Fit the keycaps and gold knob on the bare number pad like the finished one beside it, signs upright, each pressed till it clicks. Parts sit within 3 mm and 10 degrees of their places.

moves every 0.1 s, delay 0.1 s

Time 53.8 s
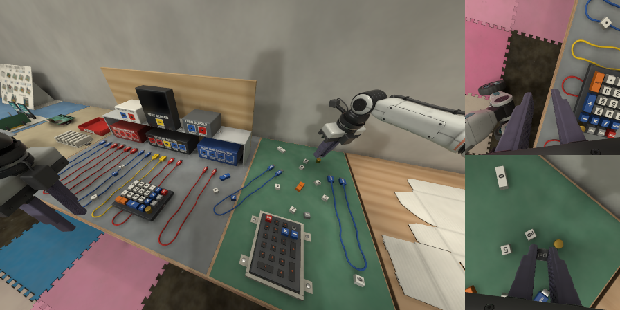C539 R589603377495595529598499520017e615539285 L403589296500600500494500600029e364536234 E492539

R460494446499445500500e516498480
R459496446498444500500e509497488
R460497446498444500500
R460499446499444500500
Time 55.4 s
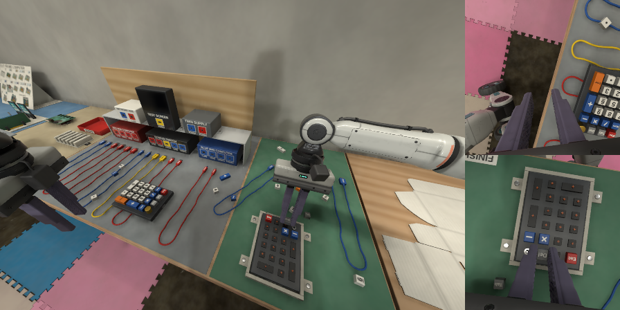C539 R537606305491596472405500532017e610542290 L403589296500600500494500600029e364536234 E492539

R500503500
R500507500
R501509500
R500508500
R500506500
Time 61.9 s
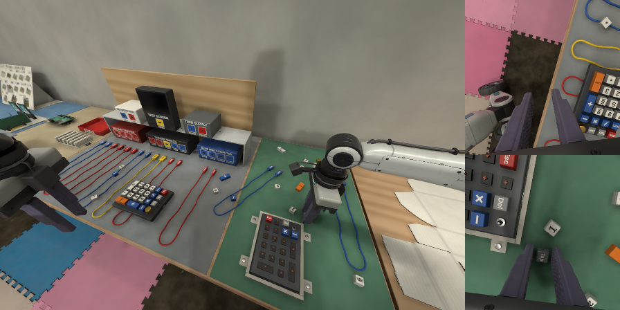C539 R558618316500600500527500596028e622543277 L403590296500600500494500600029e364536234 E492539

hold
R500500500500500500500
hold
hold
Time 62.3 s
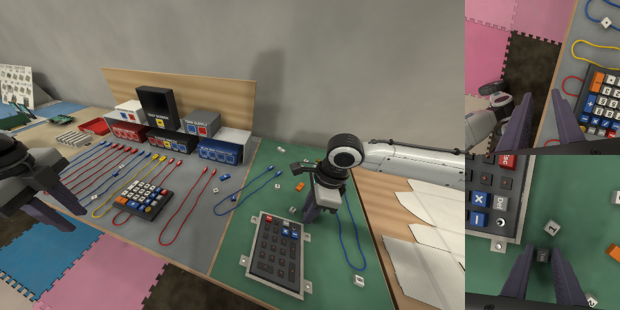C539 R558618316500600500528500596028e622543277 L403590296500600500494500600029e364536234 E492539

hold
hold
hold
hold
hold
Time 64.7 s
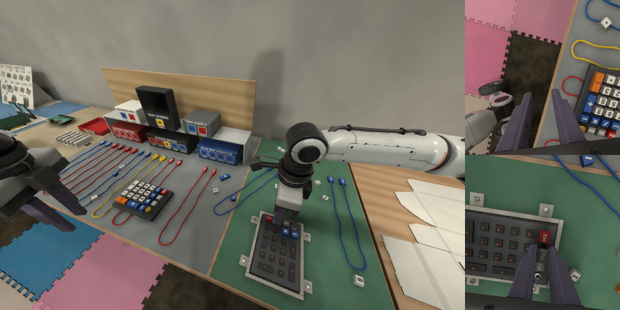C539 R531607308500600500533500595017e605541294 L403590296500600500494500600029e364536233 E492539

R500508500
R500506500
R500504500500500500510
R500502500500500500505
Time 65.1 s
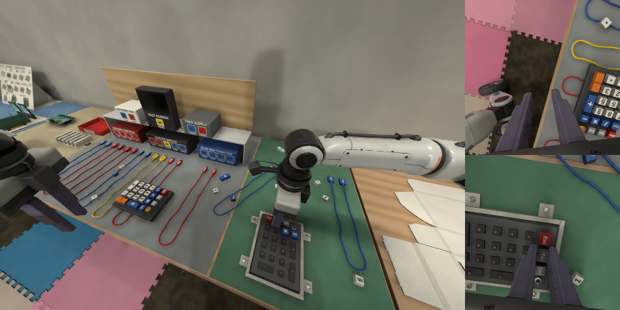C539 R531611308500600500534500594017e605542294 L403590296500600500494500600029e364536233 E492539

hold
hold
hold
hold
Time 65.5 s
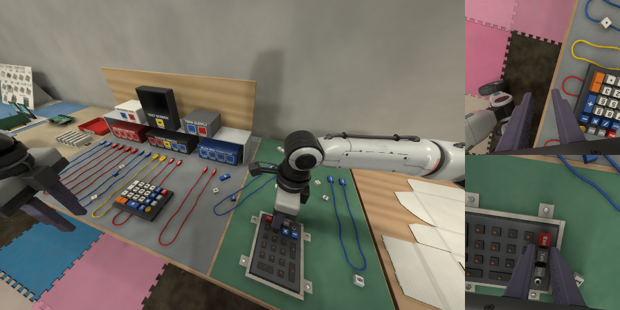C539 R531612308500600500534500594023e605542294 L403590296500600500494500600029e364536233 E492539

hold
hold
R502493500
R503488499500500500486
R502491499
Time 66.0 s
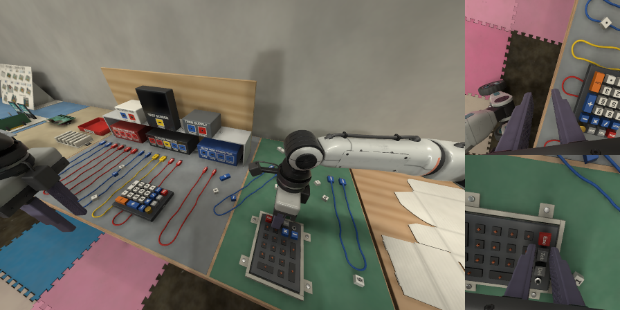C539 R531610308500600500533500594022e605542294 L403590296500600500494500600029e364536233 E492539

hold
hold
R500501500
R500504500
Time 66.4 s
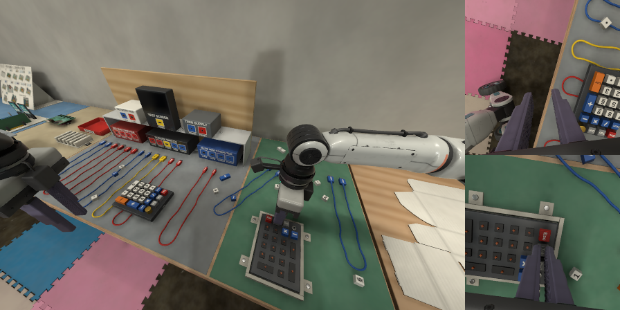C539 R532608308500600500533500594007e606541293 L403590296500600500494500600029e364536233 E492539

R500507500
R500507500
R500508500
R500511500
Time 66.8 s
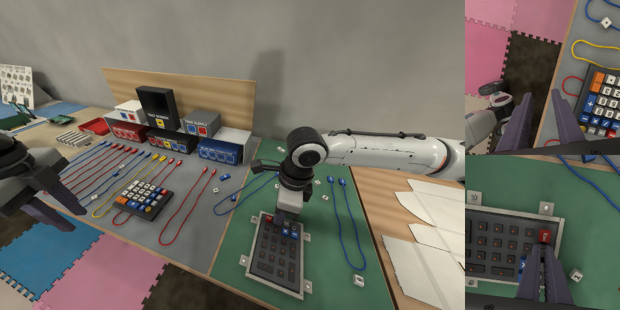C539 R532609308500600500533500594007e606542294 L403590296500600500494500600029e364536234 E492539

R500513500
hold
hold
R500503500
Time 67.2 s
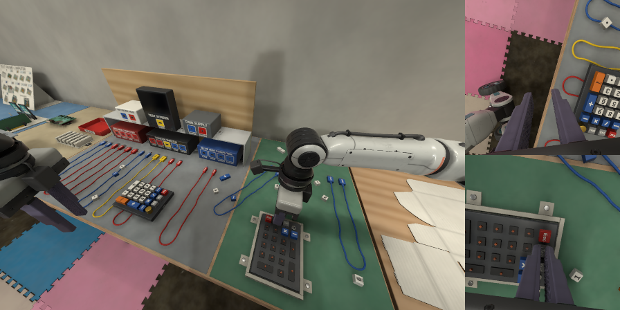C539 R532610309500600501533499594007e606542294 L403590297500600500494500600029e364536234 E492539

R499495500499500500518
R497491502500503500500e499491502
R493490505501508500500e494492505
R485492512500515500500e484496511
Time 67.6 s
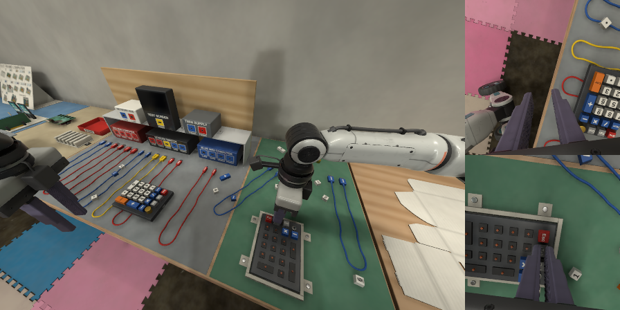C539 R531607309500600500537500593007e605540294 L403589296500600500494500600029e364536234 E492539

R476494519500522501500e475497516
R466497526500531500500
R459500531500537500500
R456502534501540501500
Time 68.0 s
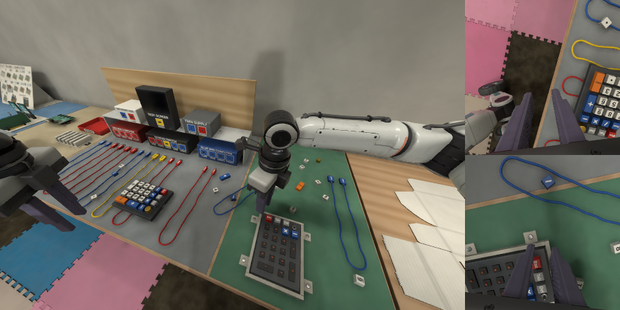C539 R519605318500600500569500572025e595539301 L403589296500600500494500600029e364536234 E492539

R458506533501539501500
R465510527501534500500
R473513520501527500500
R484512513501518501500
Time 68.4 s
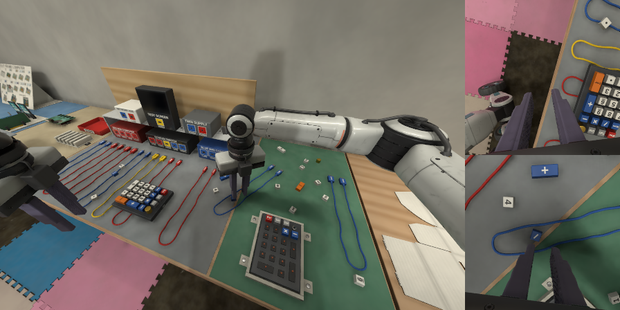C539 R502608330501600499597499526025e575540308 L403589296500600500494500600029e365536234 E492539

R493510507501510501500
R498506502501505501500
hold
R500500500500500500500
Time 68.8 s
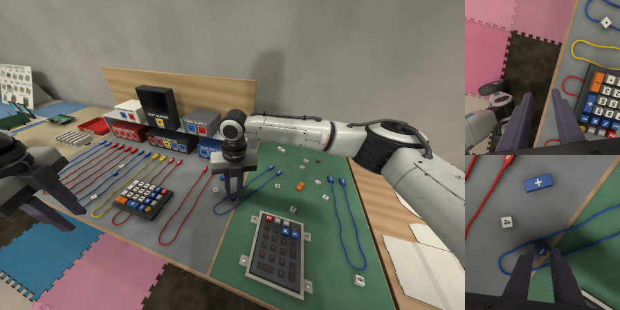C539 R499611333500600500599500512025e570543308 L403589296500600500494500600029e364536234 E492539

hold
hold
R500505500e500499500
R500509500500499500500
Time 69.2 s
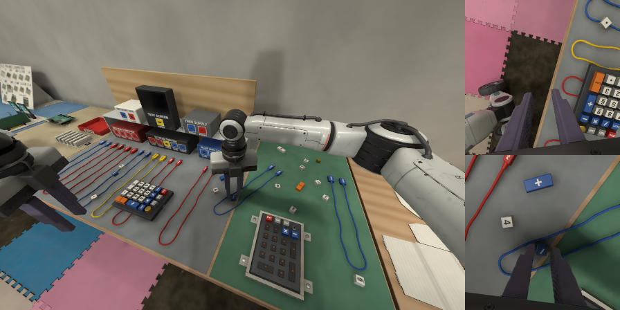C539 R499612333500600500599500512025e570543308 L403589296500600500494500600029e364536234 E492539

R499510500
R499509500500500500489
R500506500
hold
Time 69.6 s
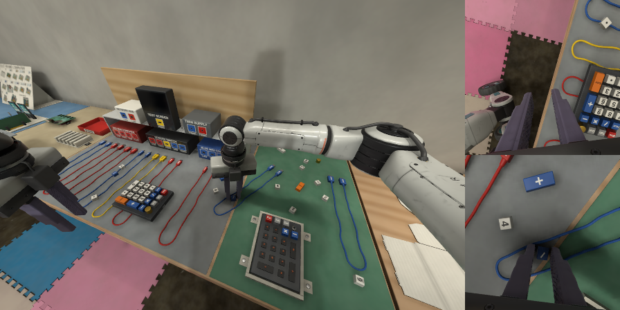C539 R499616333500600500599500513025e570544308 L403589296500600500494500600029e364536233 E492539

hold
R500500500500497500500
R501501499500485500500
R501501498500473500500
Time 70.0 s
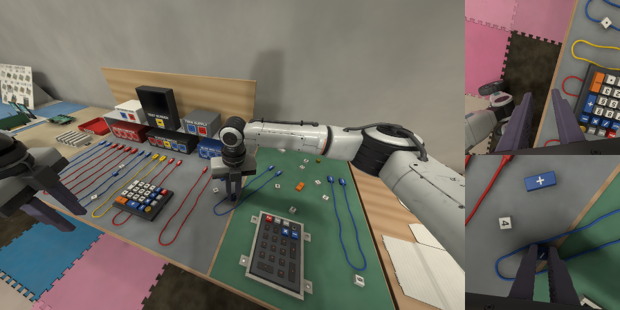C539 R499616333500600500599500514016e570544308 L403589296500600500494500600029e364536234 E492539

R501501498500467500500
R501501498500468500500
R500501498500480500500
R500501499500493500508
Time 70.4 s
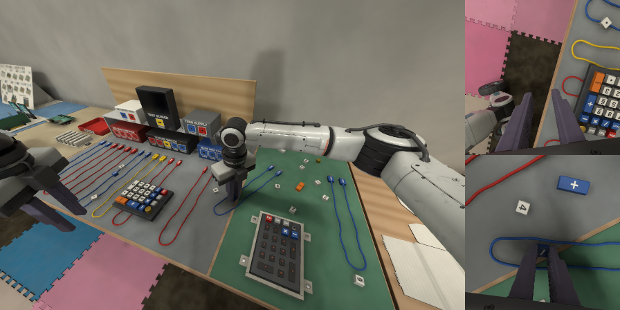C539 R499616332500600500581500558016e571545308 L403589296500600500494500600029e364536234 E492539

hold
hold
hold
hold
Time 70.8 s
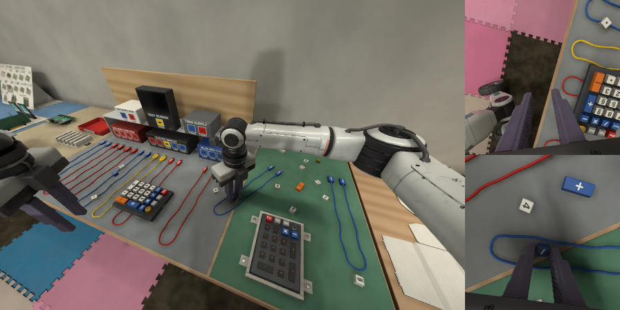C539 R499616332500600500580500561024e571545308 L403589296500600500494500600029e364536234 E492539

hold
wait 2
R500494500e498494501
R501489499e499492501
R502489498e503493500
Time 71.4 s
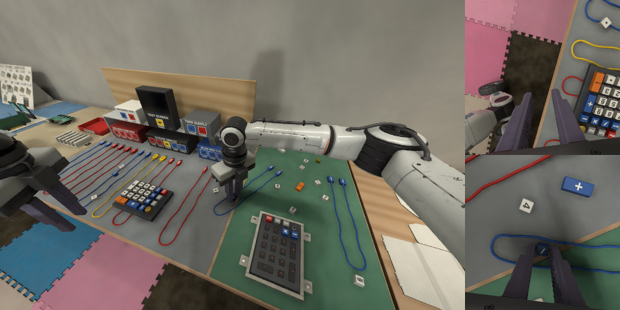C539 R499615332500600500580500560024e571544308 L403590296500600500494500600029e364536233 E492539

R503492497
R502496497
R500498499
hold
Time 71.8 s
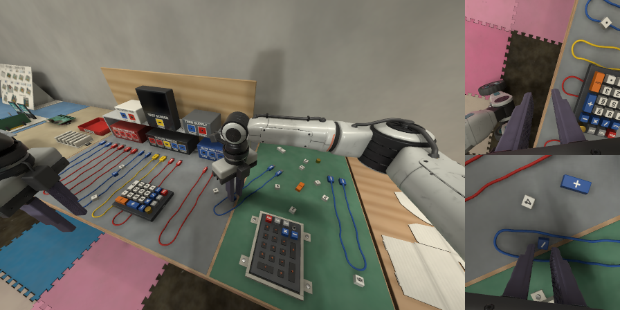C539 R500612331500600500580500560024e572542308 L403590296500600500494500600029e364536234 E492539

R500500500
R500502500
R500510500
R499517500
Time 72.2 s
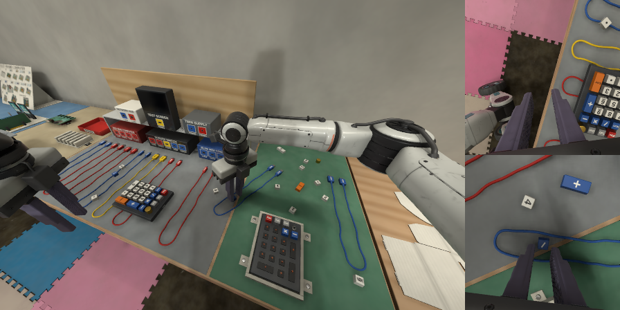C539 R500612331500600500580500560024e572542308 L403590296500600500494500600029e364536234 E492539

R500515500
R500508501
hold
hold
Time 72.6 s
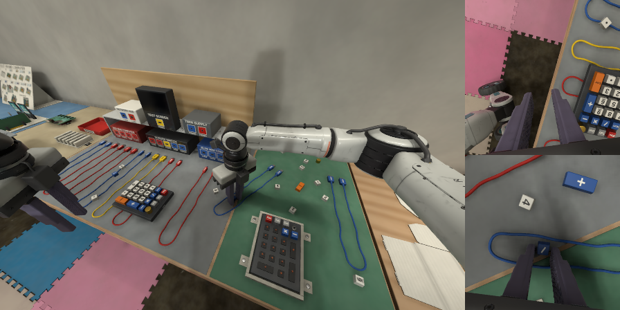C539 R500617331500600500580500560024e572545308 L403590296500600500494500600029e364536233 E492539

R500500500500500500476
hold
hold
hold
hold
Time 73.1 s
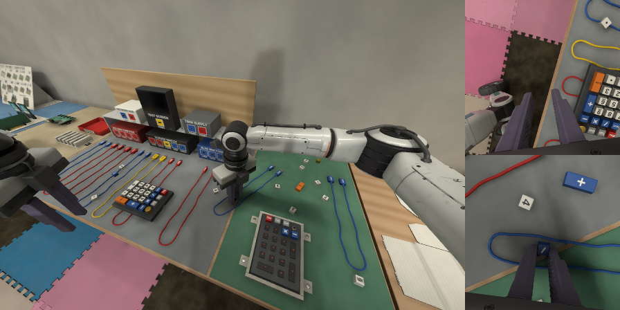C539 R500618331500600500580500560017e572545308 L403590296500600500494500600029e364536233 E492539

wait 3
R500495500
R501489500500501500500
R506484500500505500500
R513482499500510500500
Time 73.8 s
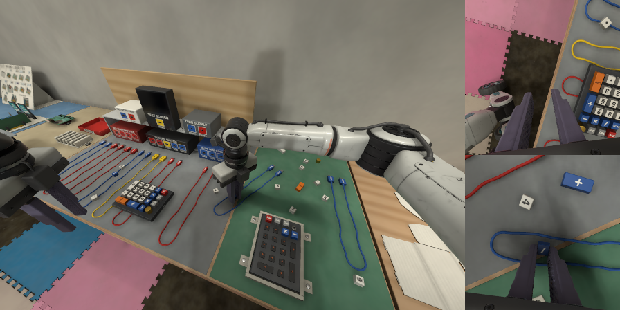C539 R500615331500600500581500559017e572544308 L403590296500600500494500600029e364536233 E492539

R528484499500518500500
R540488499499528500500e537492490
R547495498499537500500e542495486
R546502498499542500500e539501484
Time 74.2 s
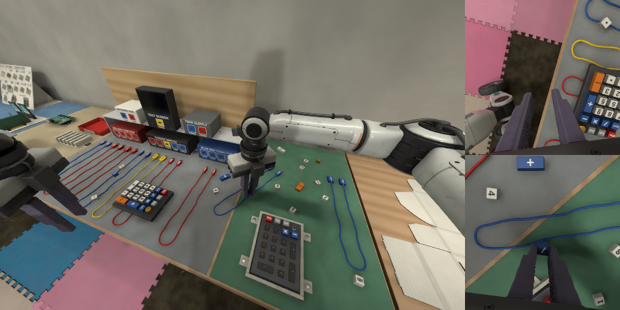C539 R511609331499600501593500536017e583541306 L403590296500600500494500600029e364536233 E492539

R538509498499540500500e529505486
R528512499499533499500e521503489
R516513499500523499500
R506509500500514500500
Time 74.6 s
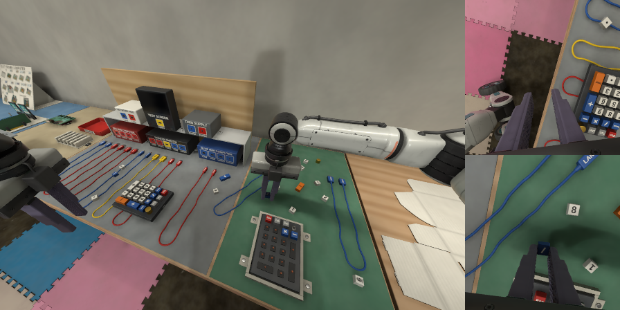C539 R529612330500600500597500475017e597542299 L403590296500600500494500600029e364536233 E492539

R502505500500506500500
R501502501500502500500
R500500500
hold
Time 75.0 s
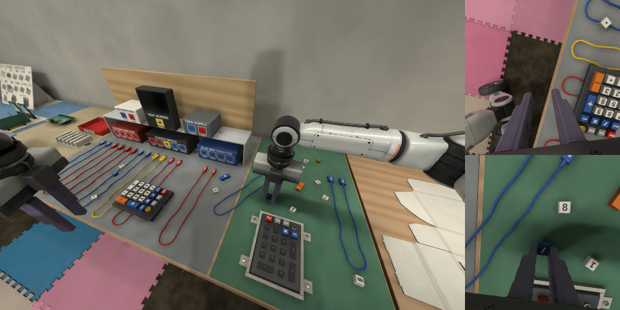C539 R530614330500600500594500466017e598543299 L403589296500600500494500600029e364536233 E492539

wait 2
R500505500
R499509500
R499509500
R500506500500500500511
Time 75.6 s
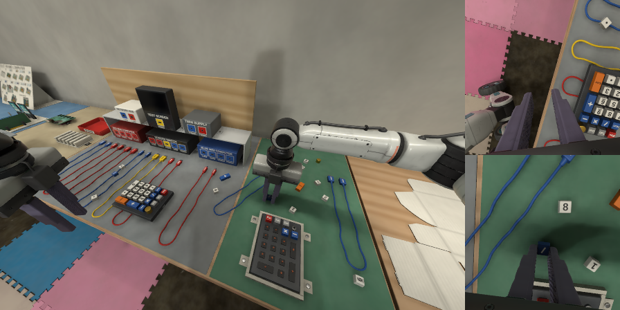C539 R530616330500600500594500467017e598544299 L403589296500600500494500600029e364536234 E492539

hold
hold
hold
R500499500
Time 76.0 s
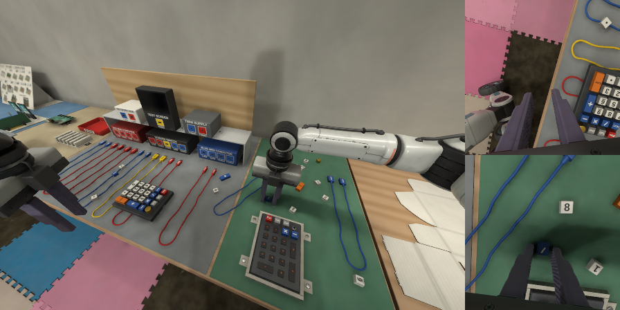C539 R530618330500600500594500467028e598544299 L403589296500600500494500600029e364536234 E492539

R500494500
R500489500
R500486500
R500487500
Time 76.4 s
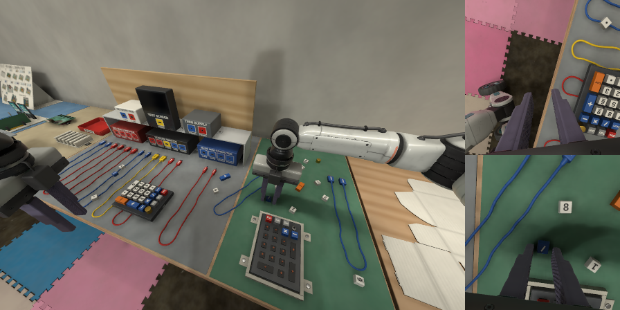C539 R530616330500600500594500467028e598543299 L403589296500600500494500600029e364536233 E492539

R500491500
hold
hold
hold
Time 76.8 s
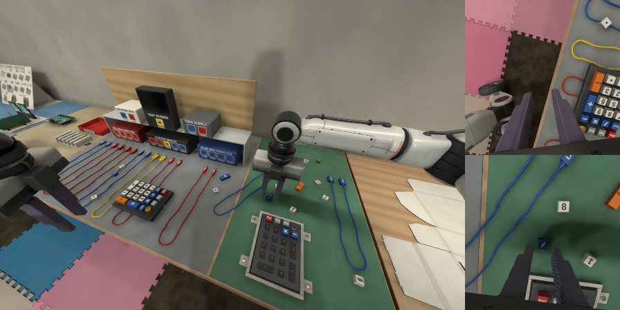C539 R530611330500600500594500467028e598542299 L403589296500600500494500600029e364536234 E492539

R499500498
R498499496
R498500495
R498502495
hold
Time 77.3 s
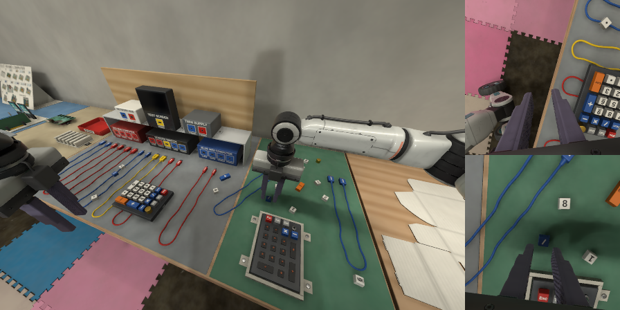C539 R529611328500600500594500467028e598542299 L403589296500600500494500600029e364536234 E492539

hold
R500500500
hold
R500502500
R500509500
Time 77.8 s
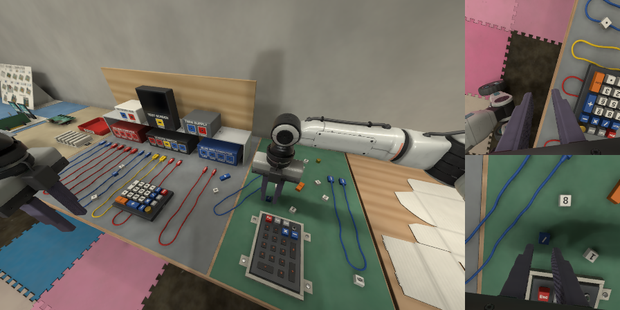C539 R529612328500600500594500467028e598542299 L403589296500600500494500600029e364536234 E492539

R500516500500499500500
R500515500
R500509500
R500504500
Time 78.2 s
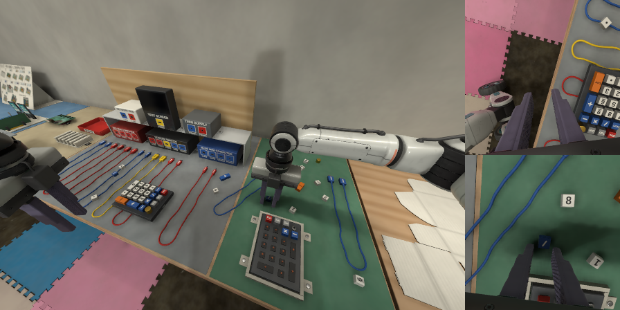C539 R529617328500600500595500467028e598545298 L403589296500600500494500600029e364536233 E492539

hold
hold
R500499500500500500472
hold
R500500500
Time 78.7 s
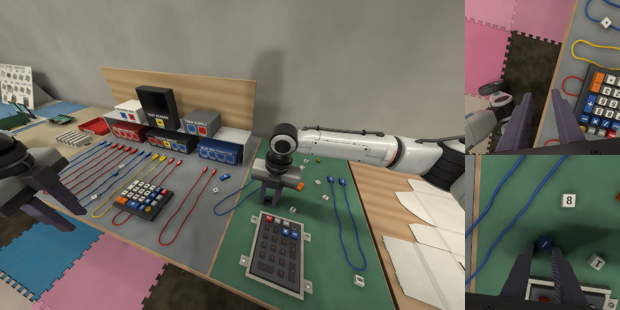C539 R529618328500600500595500467028e598545298 L403589296500600500494500600029e364536234 E492539

hold
hold
hold
hold
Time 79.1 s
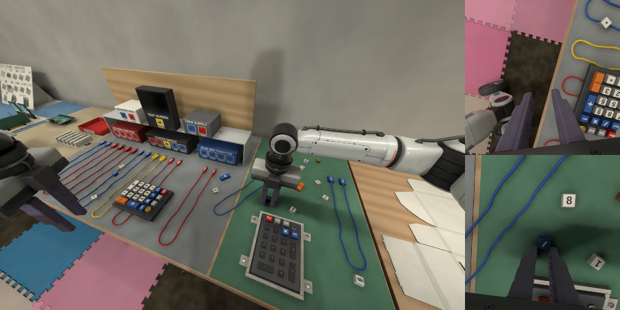C539 R529618328500600500595500467017e598545298 L403589296500600500494500600029e364536234 E492539

hold
R500494500
R500487498
R499477490500502500500
R499471479500503500500e507483497
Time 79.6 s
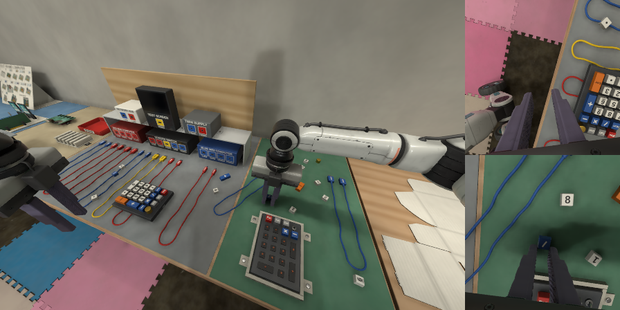C539 R529615327500600500595500467017e598544298 L403589296500600500494500600029e364536233 E492539

R498474462500505500500e509485495
R498482448500508500500
R498493448499509500500
R499502457499508500500
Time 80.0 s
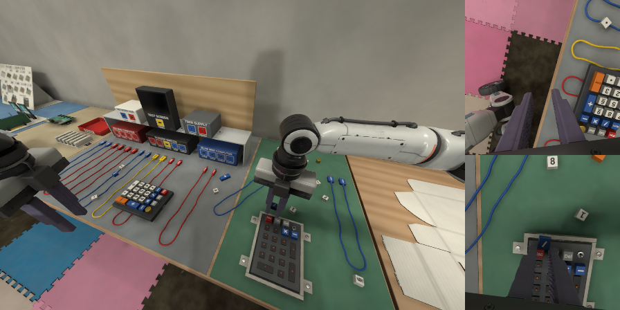C539 R528604309500600501591501458017e602539296 L403590296500600500494500600029e364536234 E492539

R499508471499506500500
R499509484499504500500
R499506494
hold
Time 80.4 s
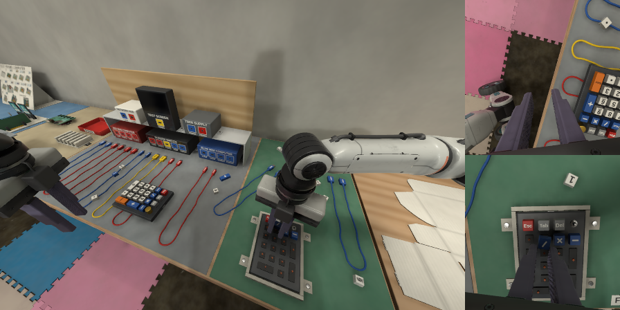C539 R528607298500600501587500451017e603540296 L403590296500600500494500600029e364536233 E492539

hold
hold
R499503500500501500500
R499507500500502500500
R500508500
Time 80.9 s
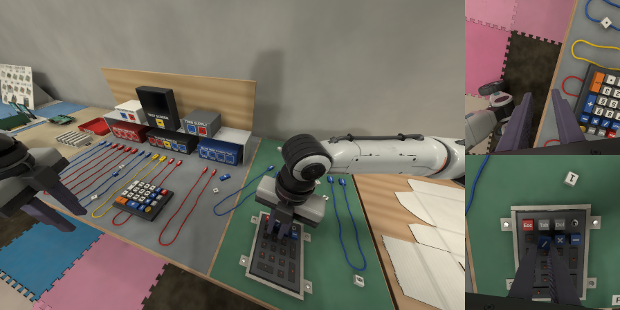C539 R527608298500600500587500451017e603541296 L403590296500600500494500600029e364536234 E492539

R500508500
R500506500
R500504500500500500510
R500502500500500500505
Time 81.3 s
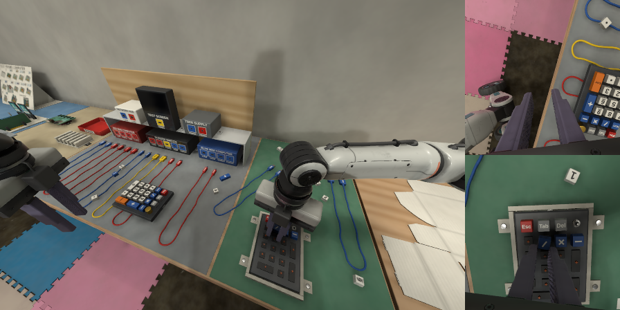C539 R527611298500600500586500450017e603543296 L403590296500600500494500600029e364536233 E492539

hold
hold
hold
hold
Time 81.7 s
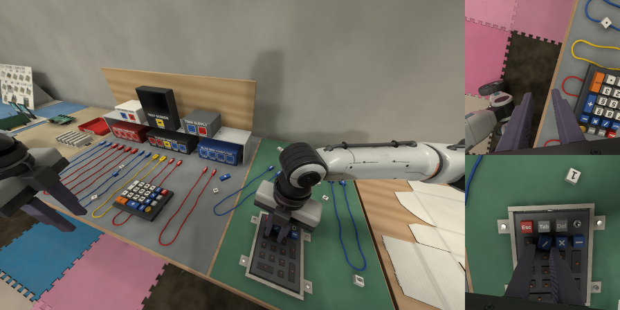C539 R527612298500600500586500450022e603543296 L403590296500600500494500600029e364536233 E492539

hold
hold
R500492500
R501486501
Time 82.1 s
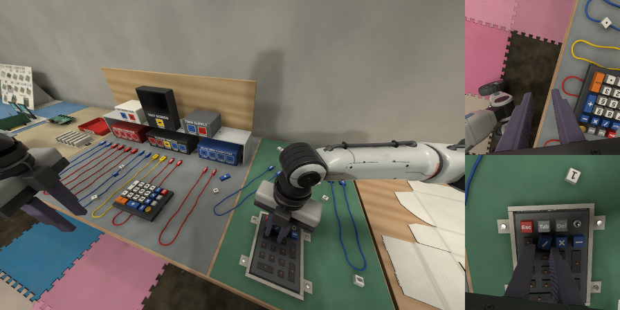C539 R527612298500600500586500450022e603543296 L403590296500600500494500600029e364536233 E492539

R504491508
R508500513
R506503510
R502501504
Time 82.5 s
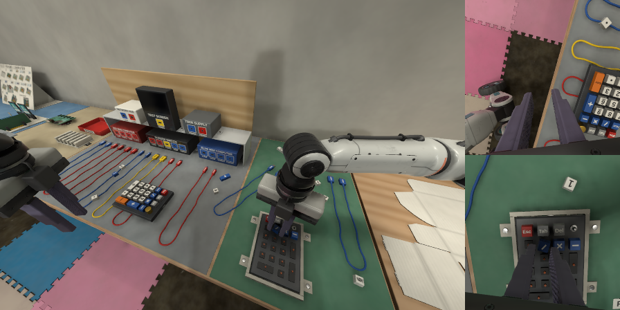C539 R529608301500600500586500450022e604541295 L403590296500600500494500600029e364536233 E492539

hold
R500500500500500500486
hold
hold
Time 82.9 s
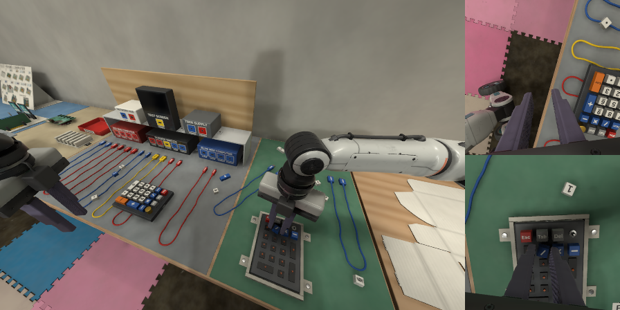C539 R530609302500600500586500450022e605542294 L403590296500600500494500600029e364536233 E492539

hold
hold
R500503500
R500505500500499500500
R500504500500495500500
